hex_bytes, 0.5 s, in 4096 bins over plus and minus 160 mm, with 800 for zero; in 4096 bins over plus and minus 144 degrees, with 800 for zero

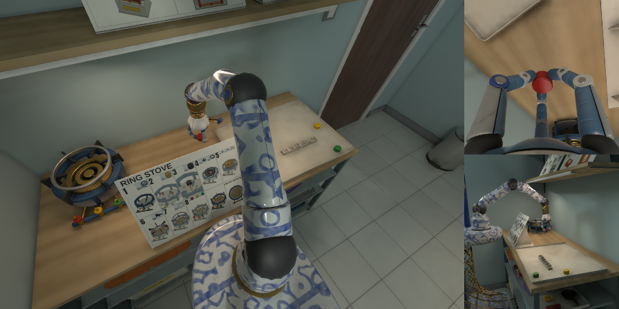R -145 677 632, -5 100 8, -51 5 -86, 25, tips 0 -19 146, 19 9 145, -19 11 146. Base. Camera 1601, 0 79 61, 100 0 0

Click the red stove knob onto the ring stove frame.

800800800800800800EEC80080080080884D82A7F77E27FB7E5DAE802
